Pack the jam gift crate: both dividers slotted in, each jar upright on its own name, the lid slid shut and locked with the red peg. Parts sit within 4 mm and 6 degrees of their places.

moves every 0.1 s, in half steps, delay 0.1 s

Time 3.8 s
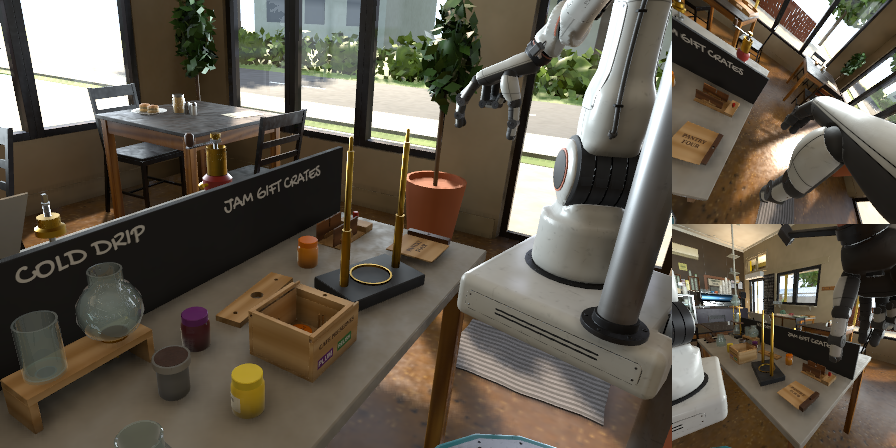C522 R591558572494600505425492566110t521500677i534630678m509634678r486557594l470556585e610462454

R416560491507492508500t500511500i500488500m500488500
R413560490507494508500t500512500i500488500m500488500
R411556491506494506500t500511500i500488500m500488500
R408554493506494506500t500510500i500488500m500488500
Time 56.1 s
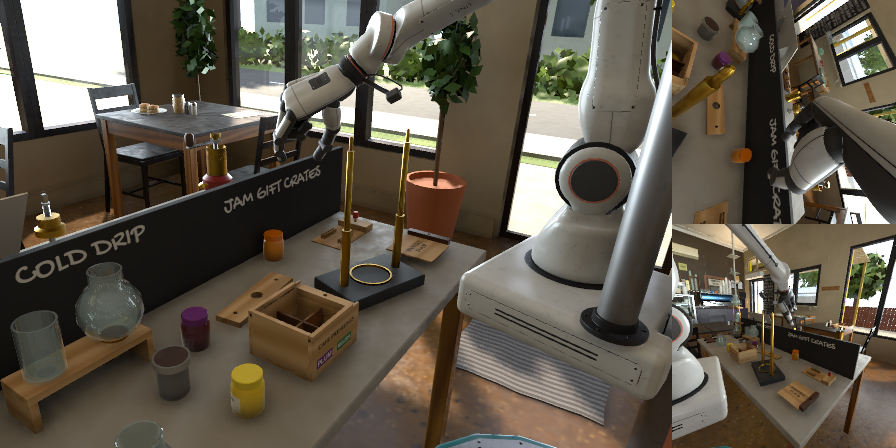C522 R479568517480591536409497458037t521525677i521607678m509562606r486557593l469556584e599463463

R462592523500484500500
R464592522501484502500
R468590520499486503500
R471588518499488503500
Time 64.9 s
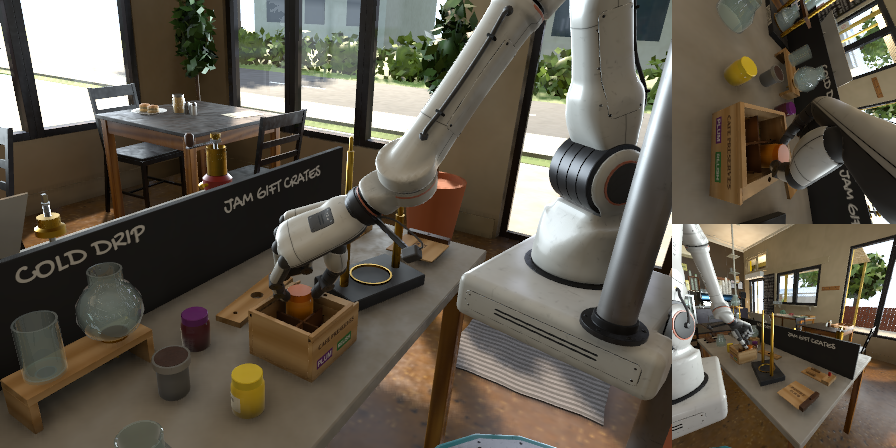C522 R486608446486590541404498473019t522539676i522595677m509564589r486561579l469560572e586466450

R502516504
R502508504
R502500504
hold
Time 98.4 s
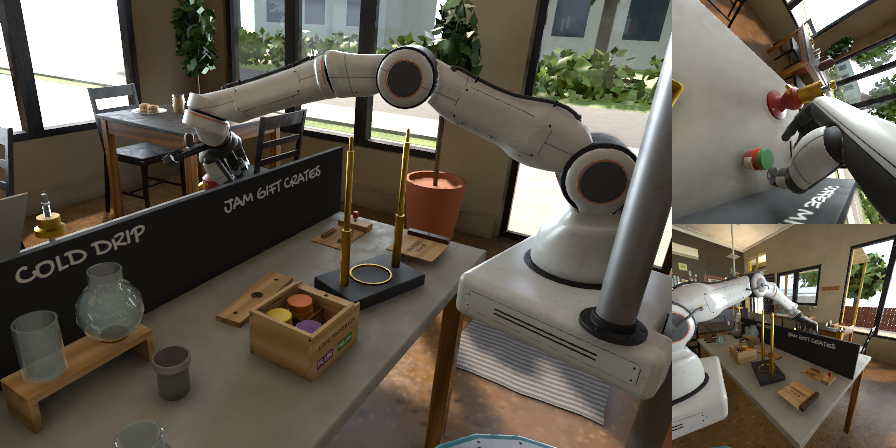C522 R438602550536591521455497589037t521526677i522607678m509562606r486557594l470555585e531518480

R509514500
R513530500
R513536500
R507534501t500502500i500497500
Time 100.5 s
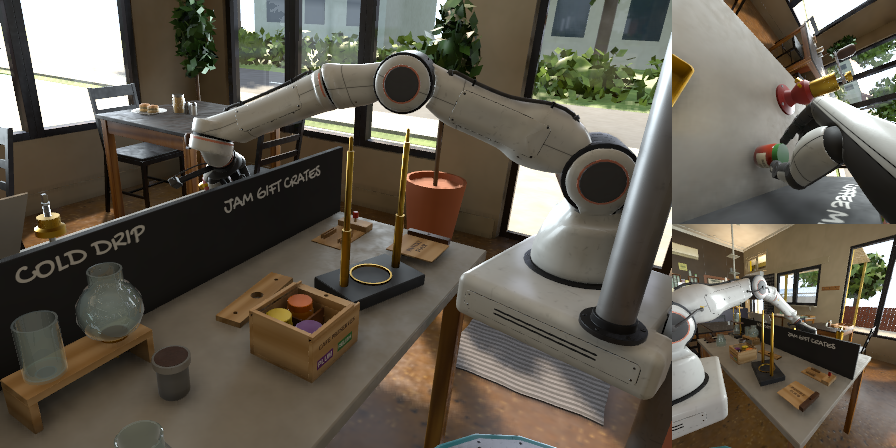C522 R440613550536591521455497589019t522538676i522595678m509561597r486557586l470557578e530520481

Rm500500496r500501496l500501497
R503492501
R503474501m500501496r499501496l500501497
R503452501
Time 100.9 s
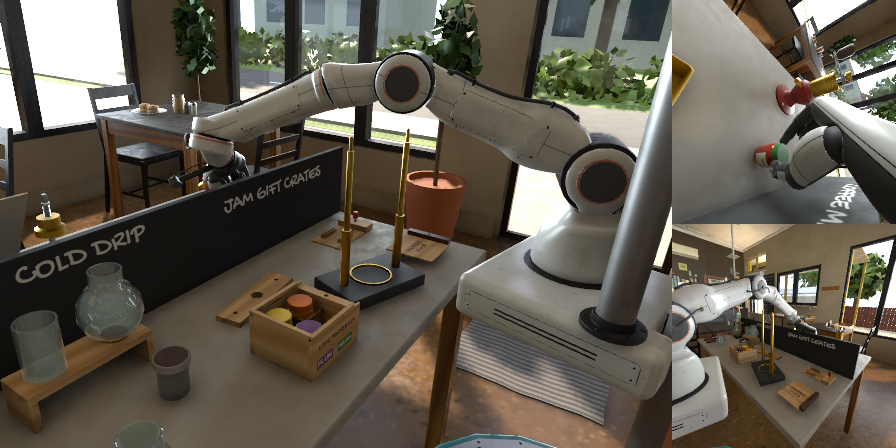C522 R440612551536591521455497589019t522538676i522595678m509561593r486558582l469558575e531519481

R503438501
R501432502t501521495m500502498r500502499l500501499
R500426504500504500500
R499418507500506500500
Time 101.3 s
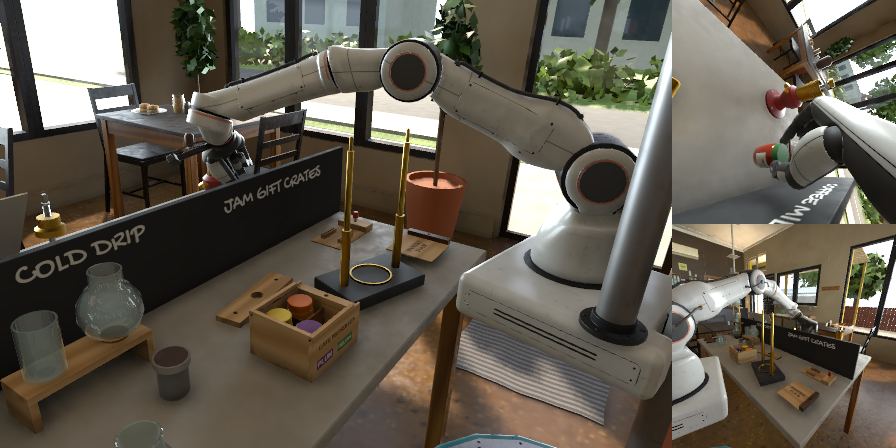C522 R440599551536591521455496589020t522538676i522595678m509563590r486559580l469560573e532515480

R498408513500506500500r500502499
R498404513501508497500
R501408506501508497500
R504414498501508497500
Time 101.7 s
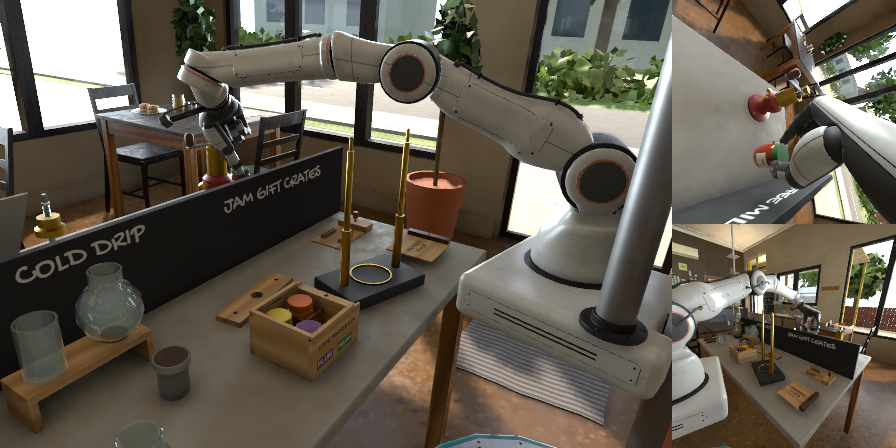C522 R439577553537591519461496592020t521538676i522595678m509564589r486561579l469560572e532517481

R513416486501508497500
R525420462501510497500
R537424439501510497500
R546438425501508497500
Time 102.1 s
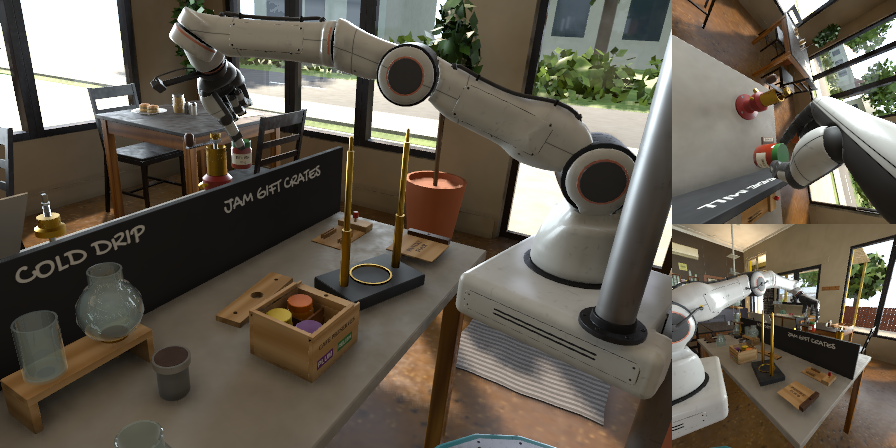C522 R443560546539591517467496594020t521538676i522595678m509564589r486561579l469560572e533512478

R551452418501506497500
R553464412501506497500
R553470408500506496500
R555476404498506496500
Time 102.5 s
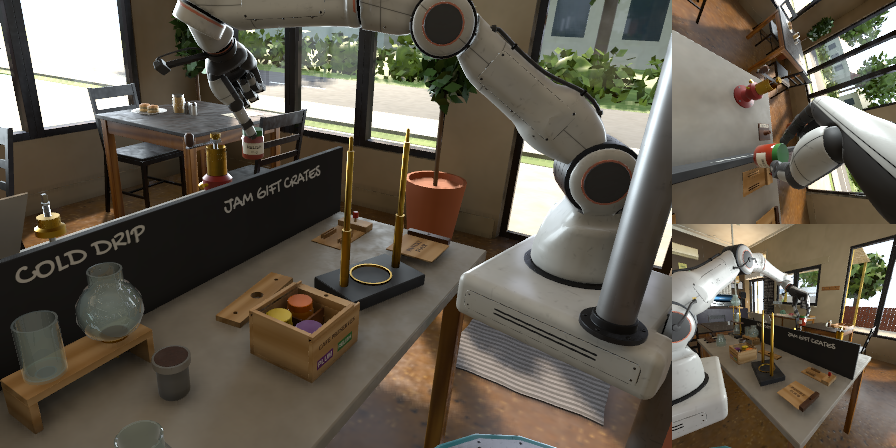C522 R452552529540590516471495596020t521538676i522595678m509564589r486561579l469560572e542496470

R555482404
R553490405498504496500
R552496403500506496500
R552504403
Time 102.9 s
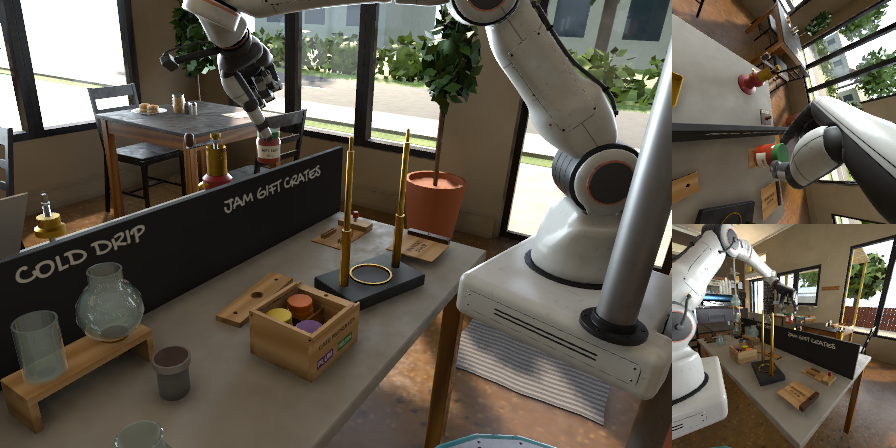C522 R465549506541590515474496597020t521538676i522595678m509564589r486561579l469560572e555482460

R552510403499504498500
R551518404
R549526405498504496500
R547534406498504496500
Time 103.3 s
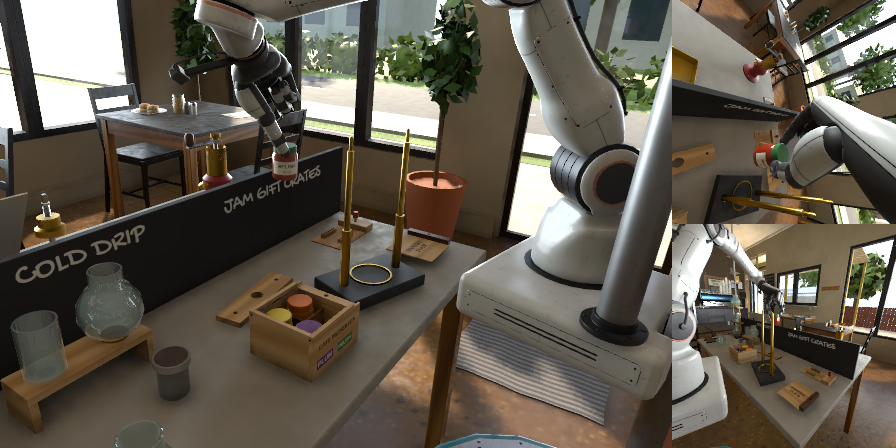C522 R474552488541590515476495597020t521538676i522595678m509564589r486561579l469560572e561477454

R545542407498504496500
R543548411
R541552412499502498500
R538554416
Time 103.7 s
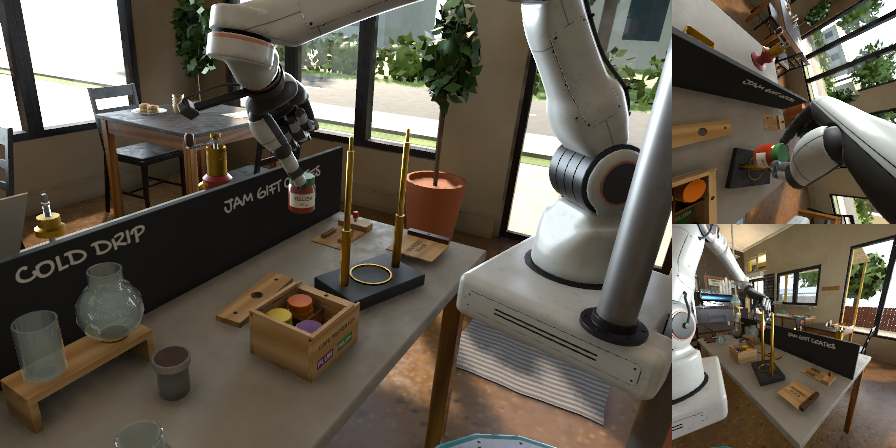C522 R483562468543589514478496597020t521538676i522595678m509564589r486561579l469560572e565475448

R538556418497504499500
R536558424t502521494
R535558426
R533560430
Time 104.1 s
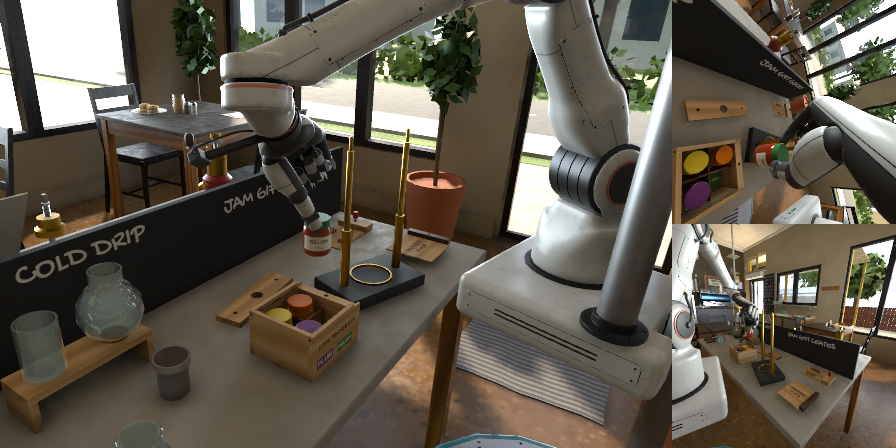C522 R491575450543589513480496598020t521538676i522595678m509564589r486561579l469560572e565476442

R527560445499502498500
R516556471
R507544492
R503520501
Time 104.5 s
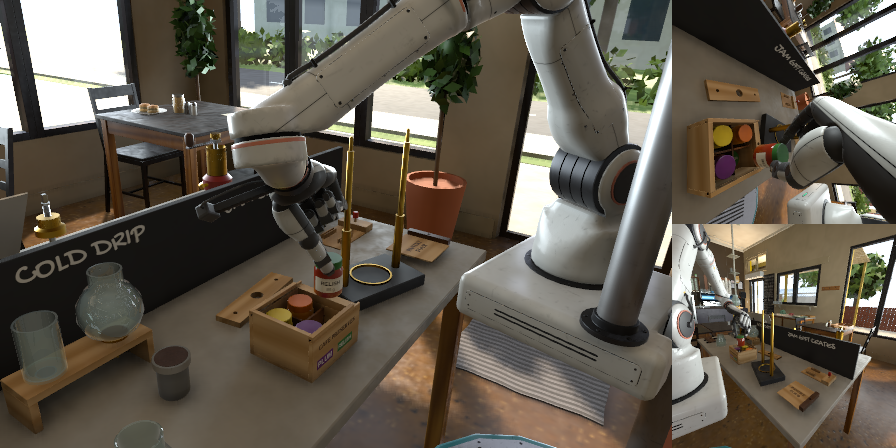C522 R496588440544589513480495598020t522538676i522595678m509564589r486561579l469560572e562479436

R501502502
hold
R503498501498500501500
hold
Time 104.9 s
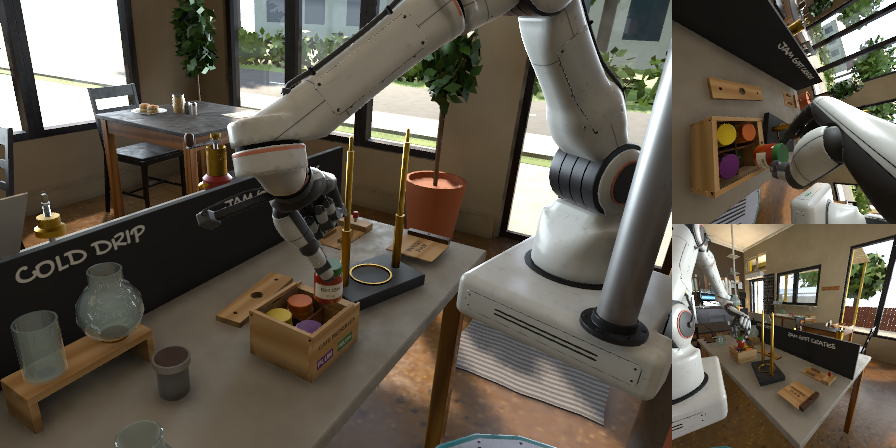C522 R496589440544589512480496598020t522538676i522595678m509564589r486561579l469560572e561480436

R501498502
hold
hold
hold
hold
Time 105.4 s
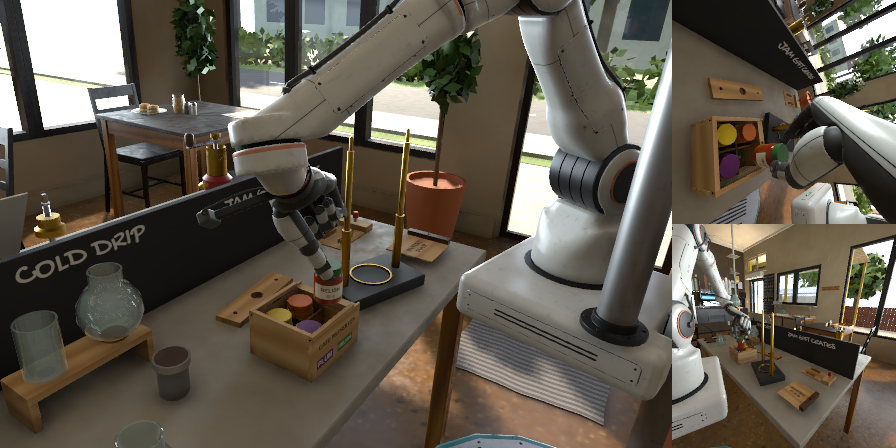C522 R496589440544589512480497598020t522538676i522595678m509564589r486561579l469560572e561480436

R501498502
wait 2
R504520500498498501500
R506542499497496499500
R506554499
R501552497
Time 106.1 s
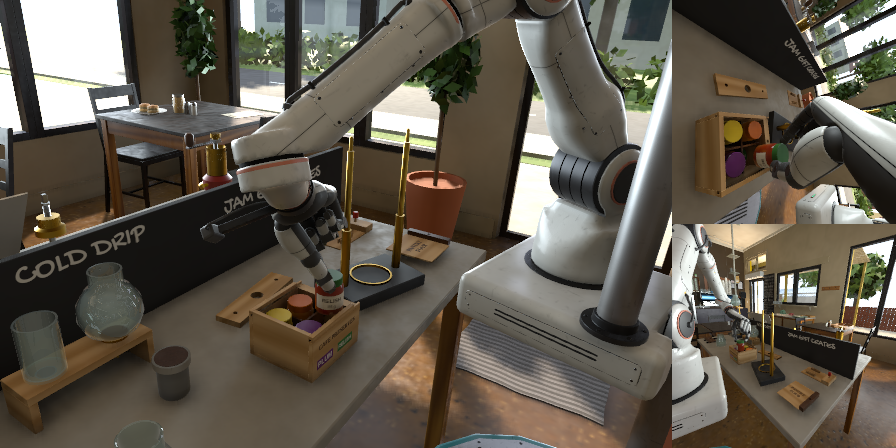C522 R496596439544589512479498598020t522538676i522595678m509564589r486561579l469560572e560481435

R500550500499500503500
R501544502
R503536501
R504530500
